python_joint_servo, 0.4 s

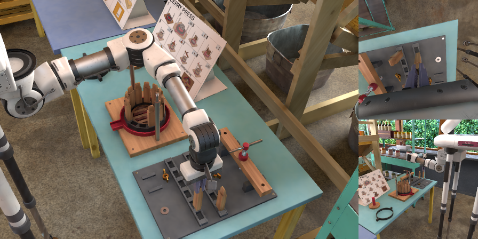R joints -7 98 97 98 83 82 -3, 631 -351 150, 0 -1 -100, -100 -4 0, 6. Torso joints 678. Base. Camera 276 -909 1135, 31 61 -73, 91 -42 3
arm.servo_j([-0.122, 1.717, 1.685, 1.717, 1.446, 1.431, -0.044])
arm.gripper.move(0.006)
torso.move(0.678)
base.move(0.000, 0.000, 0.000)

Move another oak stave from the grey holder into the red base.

arm.servo_j([-0.395, 1.775, 1.622, 2.002, 1.406, 1.435, -0.173])
arm.gripper.move(0.000)
torso.move(0.676)
